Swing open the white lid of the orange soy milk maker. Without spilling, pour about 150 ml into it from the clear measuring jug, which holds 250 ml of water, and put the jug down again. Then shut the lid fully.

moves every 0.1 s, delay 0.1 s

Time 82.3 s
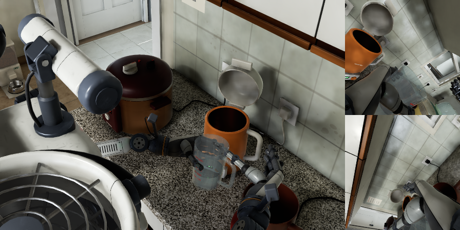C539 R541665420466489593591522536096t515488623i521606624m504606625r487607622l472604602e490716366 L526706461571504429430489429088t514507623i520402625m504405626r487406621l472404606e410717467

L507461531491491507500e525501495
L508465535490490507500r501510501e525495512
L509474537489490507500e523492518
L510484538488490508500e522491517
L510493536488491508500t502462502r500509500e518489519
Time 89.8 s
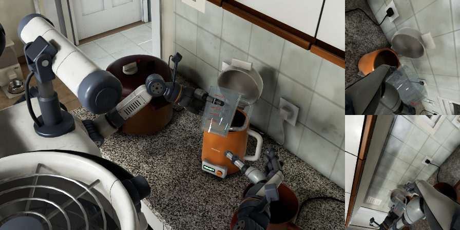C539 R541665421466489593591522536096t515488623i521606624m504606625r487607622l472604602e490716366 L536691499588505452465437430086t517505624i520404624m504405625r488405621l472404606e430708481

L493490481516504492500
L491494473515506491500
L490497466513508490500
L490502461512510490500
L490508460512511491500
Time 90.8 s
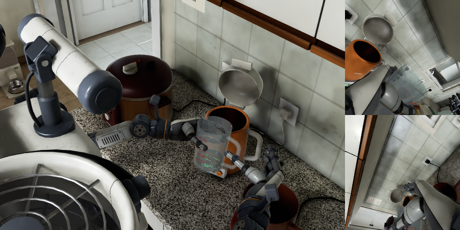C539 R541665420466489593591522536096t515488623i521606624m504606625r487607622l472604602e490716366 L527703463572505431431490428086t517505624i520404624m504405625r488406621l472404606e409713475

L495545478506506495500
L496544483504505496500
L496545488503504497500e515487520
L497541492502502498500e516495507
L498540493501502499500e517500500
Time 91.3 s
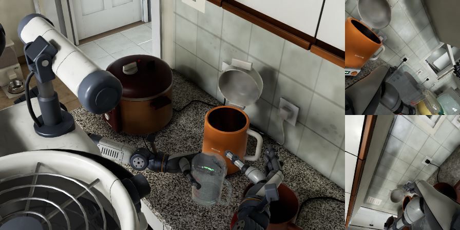C539 R541665421466489593591522536096t515488623i521606624m504606625r487607622l472604602e490716366 L524728454566507425425502434086t517505624i520404624m504405625r488406621l472404607e413707487

L500538497501501500500e518503496
L501535498
L501529500
L500520500
L500511499
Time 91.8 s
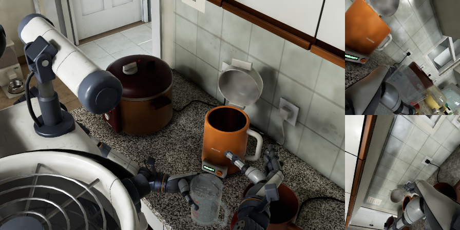C539 R541665421466489593591522536096t515488623i521606624m504606625r487607622l472604602e490716366 L524746453565507425424504435086t517505624i520404624m504405625r488406621l472404607e422708483

hold
L500500500
hold
hold
hold
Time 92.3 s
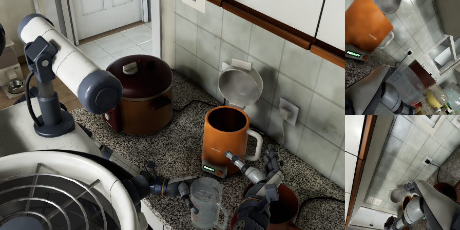C539 R541665420466489593591522536096t515488623i521606624m504606625r487607622l472604602e490716366 L524748453566507425425504435086t517505624i520404624m504405625r488406621l472404607e422709483

hold
hold
hold
hold
hold
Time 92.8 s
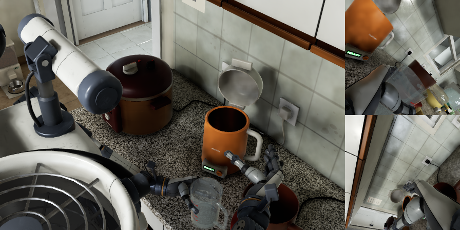C539 R541665420466489593591522536096t515488623i521606624m504606625r487607622l472604602e490716366 L524748453566507425425503434086t517505624i520404624m504405625r488406621l472404607e422709483

hold
hold
hold
hold
hold
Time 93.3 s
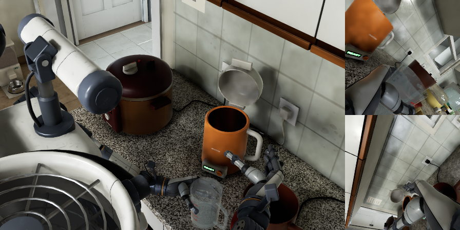C539 R541665420466489593591522536096t515488623i521606624m504606625r487607622l472604602e490716366 L524748453566507425425503434086t517505624i520404624m504405625r488406621l472404607e422709483

hold
hold
Lt500467500i500521501m500511499r500504500l500502501
Lt500492501i500505501m500503500r500501500l500501500
Lt500502500i500499500m500499500r500498500l500499499
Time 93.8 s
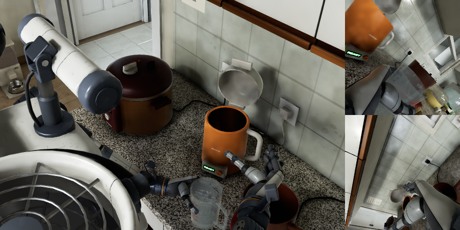C539 R541665420466489593591522536096t515488623i521606624m504606625r487607622l472604602e490716366 L524748453566507425425503434086t517505624i520403624m504405625r487405621l472403606e422709483

Lt499504500i500497500m500497500r500497500l500497499
Lt498506499i501494500m500494500r500493500l500495497
Lt498512495i501483495m500483496r500483496l500487492
Lt498520489i501476488m500480492r500479492l499475480
Lt498521486l499479484
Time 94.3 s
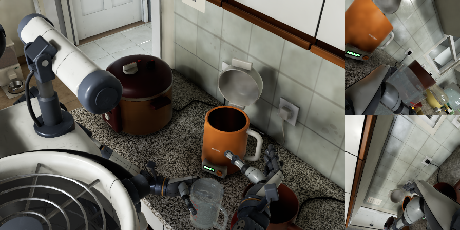C539 R541665420466489593591522536096t515488623i521606624m504606625r487607622l472604602e490716366 L524748453566507425425504434096t516517621i520389621m504392623r487392620l472397603e422709483

Lt499509494i500493495m500490494r500489494l499489490
Lt500499499i500501500l500498498
Lt500496502i500503502r500497498l500501501
Lt500497501i500502501
L497500503
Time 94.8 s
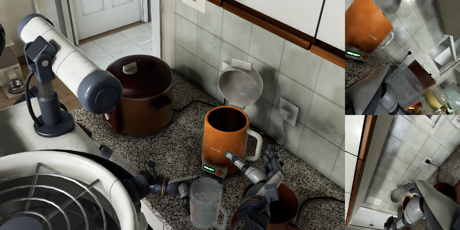C539 R541665420466489593591522536096t515488623i521606624m504606625r487607622l472604602e490716366 L524748453566507425425504434096t514528613i521378614m504378616r487378612l471381591e422709483

L491496510
L484493518
L478490526
L475488529t502501500
L474487529
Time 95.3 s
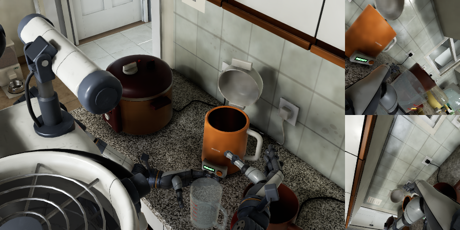C539 R541665420466489593591522536096t515488623i521606624m504606625r487607622l472604602e490716366 L516744462566508425425504434096t513527614i521379614m504378616r487378612l471382591e413704491

L475486529501500500500
L481481524506497502500
L487475521512495504500
L492473515515494505500
L495474512515494505500
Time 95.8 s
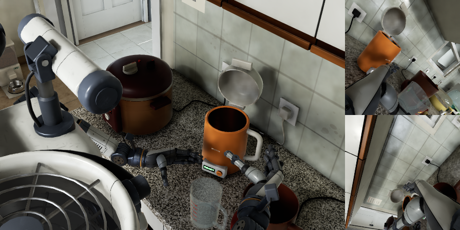C539 R541665420466489593591522536096t515488623i521606624m504606625r487607622l472604602e490716366 L506734475569520430428508431096t515528614i521379614m504378616r487378612l471382591e398694498

L496479508513495505500e477498493
L498483506510496504500e481507486
L499484504509497503500e483520473
L499482505511497503500e485530458
L497479511513494504500e492531454
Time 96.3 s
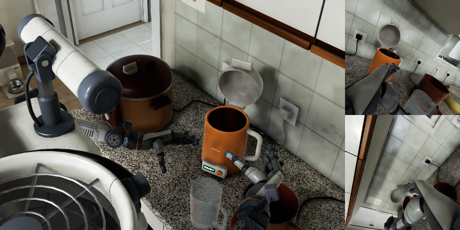C539 R541665421466489593591522536096t515488623i521606624m504606625r487607622l472604602e490716366 L504724479571539442432517429096t515528614i521379614m504378616r487378612l471382591e387701485

L497477514515493505500e500525462
L500475517517492506500e509519473
L503473517517493506500e516514485
L506473516516493506500e521510495
L509473517517493506500
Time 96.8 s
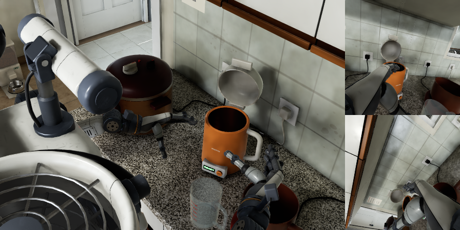C539 R541665420466489593591522536096t515488623i521606624m504606625r487607622l472604602e490716366 L504712487571560464438531428096t515528614i521379614m504378616r487378612l471382591e392711473

L512474517516493506500
L514474518516493506500
L517474519517493506500
L519474521517493507500
L522474522516493507500
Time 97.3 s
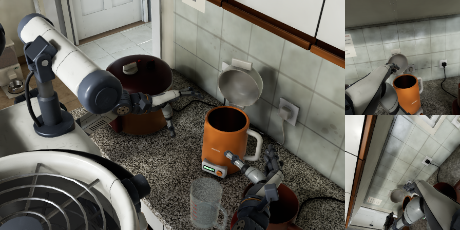C539 R541665420466489593591522536096t515488623i521606624m504606625r487607622l472604602e490716366 L512698498566575495442546433096t515528614i521379614m504378616r487378612l471382591e411711480

L524474522516494506500
L525474522517494506500
L525475522517493506500
L525476522516493505500
L524477521515494505500
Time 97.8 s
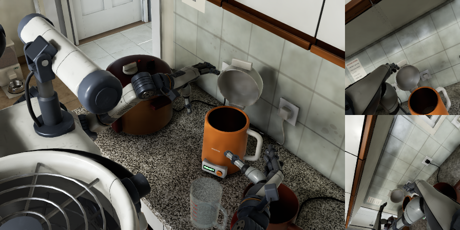C539 R541665420466489593591522536096t515488623i521606624m504606625r487607622l472604602e490716366 L525684512555579527443559442096t515528614i521379614m504378616r487378612l471382591e433702488

L519482516512495504500
L513487511509497503500
L506494506
hold
L500500500
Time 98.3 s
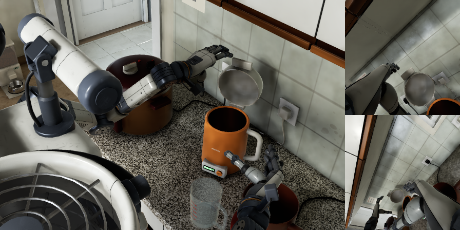C539 R541665420466489593591522536096t515488623i521606624m504606625r487607622l472604602e490716366 L532677519548577543443564449096t515528614i521379614m504378616r487378612l471382591e440697490

hold
L503500502t500495503i500509506m500509506r500509506l501507506
L512498511500499500500t500488507i500512508m500513508r500512508l501510509
L521496519i500513508m500513508r500512508l501510508
L527497524500498500500i500506503m500505503r500505503
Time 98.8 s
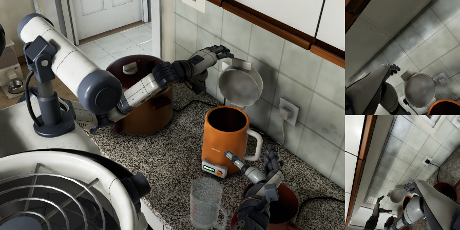C539 R541665420466489593591522536096t515488623i521606624m504606625r487607622l472604602e490716366 L535676522547577543443564448096t515521618i521387620m504388622r487387618l472389598e444694490

L526501524t500496502i500505502m500504502r500505503l500504503
L520508520t500496502i500503502l500503502
L512515514t500497501i500505503m500504502
L505518506t500504498i500500501m500501501r500501500e498503499
L500516497501499500500t500498501e495507498
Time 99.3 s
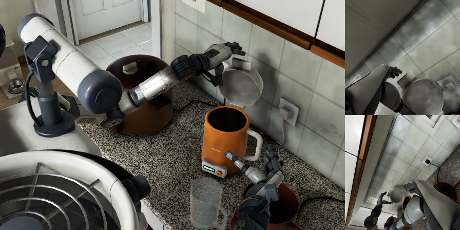C539 R541665421466489593591522536096t515488623i521606624m504606625r487607622l472604602e490716366 L545680533547577543444564447096t515513622i521395624m504394626r487393622l472395602e449691490

L494509488t500488503i500505501m500503500
L490505480t500476505i500513504m500507500r500506500l500504503
L488504476499500500500t500477504i500515505
L488506475t500509498i501500500m500496499r500499500l500499500
L489509477499499501500
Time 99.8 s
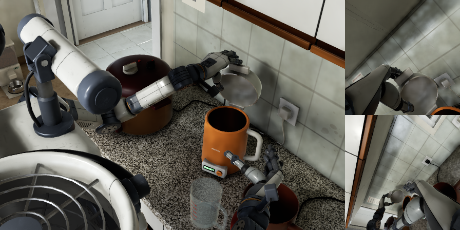C539 R541665420466489593591522536096t515488623i521606624m504606625r487607622l472604602e490716366 L541683524548576545446565448079t515493626i520398625m504400626r487398622l472400605e445697487

L491509481
L495505490i501497499
Li501496499
hold
hold
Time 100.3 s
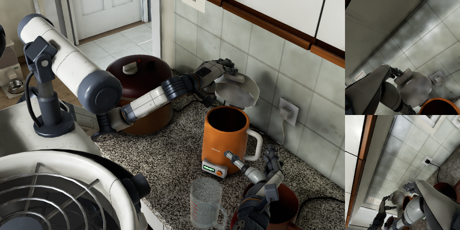C539 R541665420466489593591522536096t515488623i521606624m504606625r487607622l472604602e490716366 L538685518546576545445565447096t515512623i521394624m504393625r487394622l472395602e443700484

Li500501500
hold
hold
hold
hold
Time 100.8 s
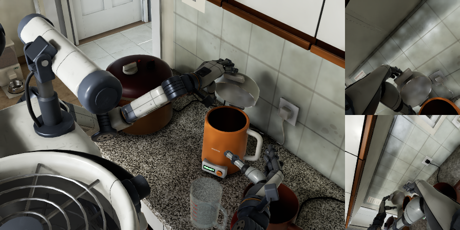C539 R541665420466489593591522536096t515488623i521606624m504606625r487607622l472604602e490716366 L538685518546577545445564447096t515512623i522394624m504393625r487394622l472395602e443700485

hold
hold
L500500497501500499500t500490501i499507501m500510500r500511500l500507504
L500500494t500489501i499509501m500511500r500512500l500508504
L500501492502499498500t500488501i500509501m500513500r500512500
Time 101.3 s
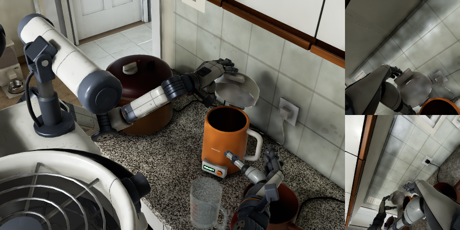C539 R541665421466489593591522536096t515488623i521606624m504606625r487607622l472604602e490716366 L538685517547576545446565447094t515507624i521398625m504399625r487400622l472398604e443700484

L500501491502499498500t500487500i500501500m500513500r500512500l500507503
L500502490502500498500t500487500m500513500r500512500l500502501e497502499
L501502489503500497500t500487500i500498500m500508500r500512500l500512503e496501502
L502505487504500496500t500488500m500496500r500512500l501518502e495503501
L501509486505499495500t500489500r500511500e494507495
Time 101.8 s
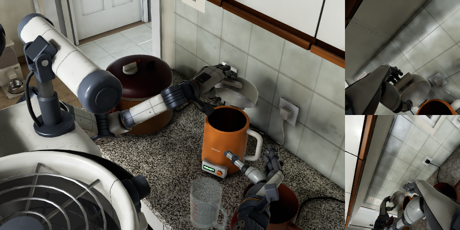C539 R541665421466489593591522536096t515488623i521606624m504606625r487607622l472604602e490716366 L538686512550571549449570450065t515488624i521401625m504416625r487418622l472411609e442702483

L498516484507499493500t500499500i500505501m500502500r500495500l500498500e488513489
L494520482508499491500t501489498i500512501m500510499
L491525482509499490500t502474493i500521501m501516499r500492500l500493500
L491527484510500490500t504462486i500525499m501516498r500499500l501500500
L492529486510500491500t503468486i500522497m500515497r500506500l500506500
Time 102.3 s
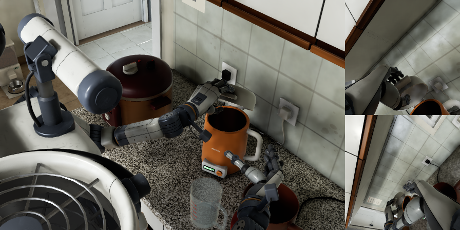C539 R541665420466489593591522536096t515488623i521606624m504606625r487607622l472604602e490716366 L536696503558555560462584460030t517466621i521418626m504423624r487416622l472414609e432710475

L494529487509499492500t502481491i500519495m500514497r500512500l500512500
L496526490508499492500t496532510i500501500m500499502l499507500
L496525492507500493500t496537510m500498503l500505500
L497522495506500494500t497539507
L496520496505499495500t499516502m500498501
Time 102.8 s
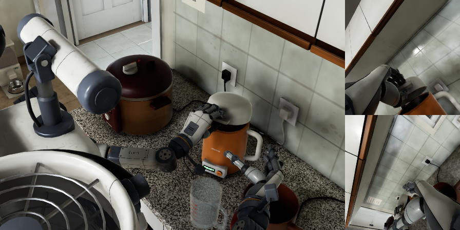C539 R541665420466489593591522536096t515488623i521606624m504606625r487607622l472604602e490716366 L533709498565536567475593475036t515480625i521429625m504429626r487428622l472424609e428714471

L495516497503500496500t500503500m500500499
L495513498502500498500t500492500
L496511499502500499500t501490499
L496508498501500499500t500491499
L493500495
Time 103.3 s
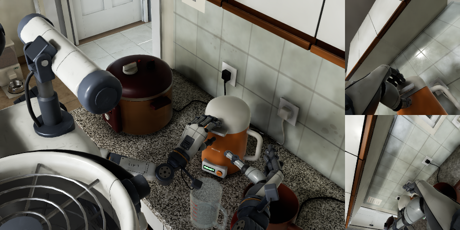C539 R541665421466489593591522536096t515488623i521606624m504606625r487607622l472604602e490716366 L531717496566528569481596480039t515482625i521428625m504428625r487428622l472425609e428714470

L489492490t500497500
L484486484
L479484479500499500500
L477482477
L477482477
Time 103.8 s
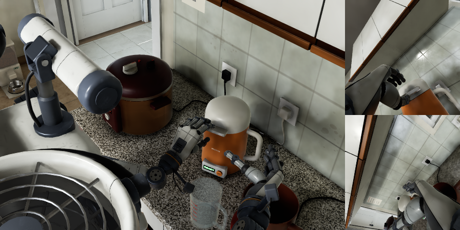C539 R541665420466489593591522536096t515488623i521606624m504606625r487607622l472604602e490716366 L523711488566528570481596480035t515478625i521428625m504428625r487428622l472425609e419716468

L480485481
L485489486
L492494492
hold
hold
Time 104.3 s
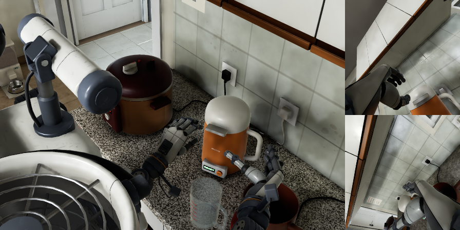C539 R541665420466489593591522536096t515488623i521606624m504606625r487607622l472604602e490716366 L515705480566528570481596480035t515478625i521428625m504428625r487428622l472425609e413717465

hold
hold
hold
hold
hold
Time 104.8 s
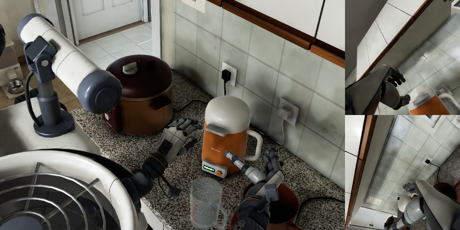C539 R541665420466489593591522536096t515488623i521606624m504606625r487607622l472604602e490716366 L515705480566528570481596480035t515478625i521428625m504428625r487428622l472425609e414717465

hold
hold
hold
hold
hold
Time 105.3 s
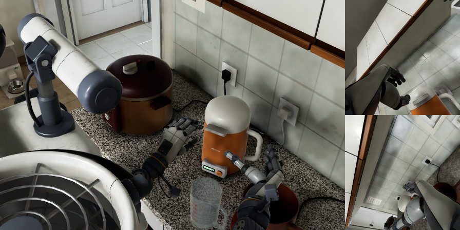C539 R541665420466489593591522536096t515488623i521606624m504606625r487607622l472604602e490716366 L515705480566528570481596480035t515478625i521428625m504428625r487428622l472425609e414717465

hold
hold
hold
hold
hold
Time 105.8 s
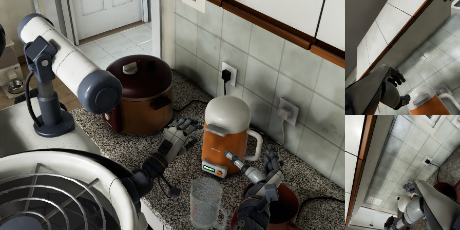C539 R541665420466489593591522536096t515488623i521606624m504606625r487607622l472604602e490716366 L515705480566528570481596480035t515478625i521428625m504428625r487428622l472425609e414717465

done
